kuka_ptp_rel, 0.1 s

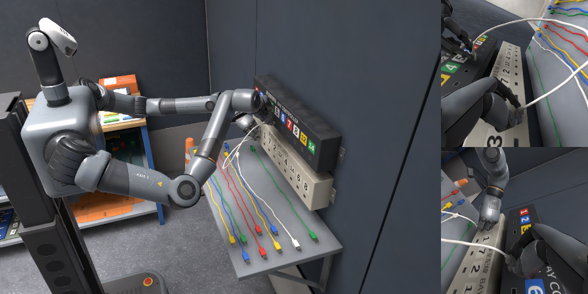R joints 56 22 -31 87 45 -62 -32, 724 17 284, 57 1 -82, 27 94 20, 2, tips 13 32 124, 24 56 126, 6 45 63, -14 43 56. L joints 37 43 -32 88 69 -41 -55, 727 165 126, 59 -3 -81, -28 93 -23, 2, tips 16 -33 124, 24 -58 125, 6 -45 64, -14 -43 57. Torso joints 706. Base. Camera 275 -961 870, 21 81 -55, 96 -28 -4

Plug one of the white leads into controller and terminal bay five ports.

R: PTP_REL {A1 0.04, A2 0.07, A3 0.07, A4 -0.18, A5 0.18, A6 0.07, A7 -0.21}
R: GRIP(0.0)
R: SET_thumb({thumb_x 0.3, thumb_y 2.3, thumb_z -1.1})
R: SET_index({index_x 0.0, index_y -1.9, index_z -1.2})
L: GRIP(0.0)
